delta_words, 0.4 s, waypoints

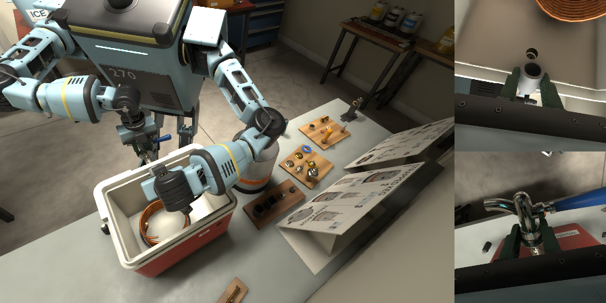R -259 616 513, 2 100 -6, 85 1 52, 31. L -175 573 378, -41 68 61, -83 0 -56, 33. Base. Camera 1542, 4 76 65, 100 -6 0

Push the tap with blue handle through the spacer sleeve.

R right 3 up 5 near 4 tipaway 0 close 31 L left 1 down 2 away 2 tipaway 0 close 33 B500500500
